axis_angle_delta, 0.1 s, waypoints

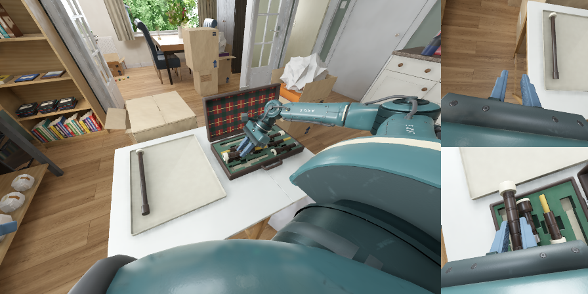R 417 -375 96, 15 53 -84, 96 -26 1, 21. L 432 257 219, 58 -19 -79, -32 -95 -1, 25. Base. Head -35 43. Camera 97 -47 539, 60 -41 -68, -57 -82 0

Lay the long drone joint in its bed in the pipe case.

right position: -2.0 -1.5 -3.0; rotation: -0.08 0.06 1.00 5.4; gripper: 1.4
left position: 0.0 0.0 0.0; rotation: 0.14 0.77 -0.63 0.5
base: 0.0 0.1 0.0
head: 0.4 0.0
